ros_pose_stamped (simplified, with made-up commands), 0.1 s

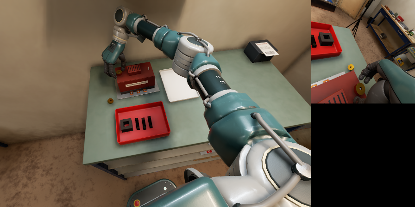R 632 -69 117, 0 1 -100, -41 91 1, 38, tips 15 20 124, 24 73 125, 6 73 125, -10 40 66, -22 39 59. Base. Head -24 57. Camera 120 -30 604, 49 -22 -84, -41 -91 0
pose: {position: {x: 0.6319, y: -0.0692, z: 0.1173}, orientation: {x: -0.212, y: 0.977, z: 0.006, w: 0.003}}
gripper: {position: 0.0378}
thumb: {thumb_x: 0.0147, thumb_y: 0.0201, thumb_z: 0.1243}
index: {index_x: 0.0239, index_y: 0.0728, index_z: 0.1251}
middle: {middle_x: 0.0059, middle_y: 0.0728, middle_z: 0.1248}
ring: {ring_x: -0.0098, ring_y: 0.0399, ring_z: 0.0658}
little: {little_x: -0.0216, little_y: 0.0395, little_z: 0.0592}
base: {forward: 0.0000, left: 0.0000, turn_left: 0.000}
head: {pan: -0.422, tilt: 1.001}

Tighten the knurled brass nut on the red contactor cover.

pose: {position: {x: 0.6313, y: -0.0714, z: 0.1177}, orientation: {x: -0.218, y: 0.976, z: 0.003, w: 0.002}}
gripper: {position: 0.0376}
thumb: {thumb_x: 0.0146, thumb_y: 0.0202, thumb_z: 0.1243}
index: {index_x: 0.0239, index_y: 0.0724, index_z: 0.1251}
middle: {middle_x: 0.0058, middle_y: 0.0724, middle_z: 0.1247}
ring: {ring_x: -0.0098, ring_y: 0.0398, ring_z: 0.0657}
little: {little_x: -0.0213, little_y: 0.0393, little_z: 0.0587}
